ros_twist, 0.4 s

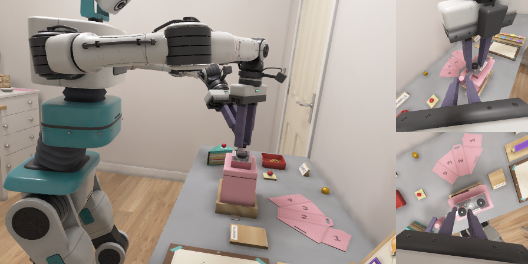R 521 -111 174, 0 0 -100, -68 -73 0, 34. L 534 -37 178, 39 -63 -67, -85 -53 0, 20. Base. Camera 326 -923 396, 7 97 -24, 100 -5 8

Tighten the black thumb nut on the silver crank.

right_twist: {linear: {x: -0.001, y: -0.002, z: 0.000}, angular: {x: 0.00, y: 0.01, z: 2.08}}
right_gripper: {position: 0.034}
left_twist: {linear: {x: 0.000, y: 0.000, z: 0.000}, angular: {x: 0.00, y: 0.00, z: 0.00}}
left_gripper: {position: 0.000}
cmd_vel: {linear: {x: 0.000, y: 0.000}, angular: {z: 0.000}}
